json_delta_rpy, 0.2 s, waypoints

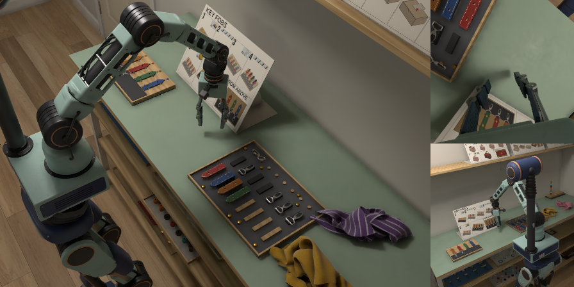R 539 12 913, -9 -5 -100, -75 66 3, 65. Base. Camera -196 -1124 2211, 38 58 -72, 83 -55 0

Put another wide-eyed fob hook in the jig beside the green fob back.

{"arm": {"position": {"x": 14.9, "y": -51.0, "z": -2.0}, "rotation": {"roll": -1.8, "pitch": -0.9, "yaw": -15.0}}}
